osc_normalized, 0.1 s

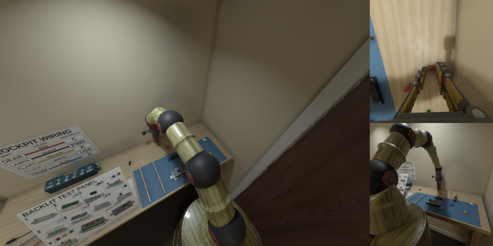R 745 98 877, -1 0 -100, 100 7 -1, 28. Base. Camera 56 158 1771, 64 -30 -71, -43 -90 0

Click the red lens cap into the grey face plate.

[0.000, 0.000, -0.018, 0.000, 0.000, 0.000, 0.58, 0.000, 0.000, 0.000]
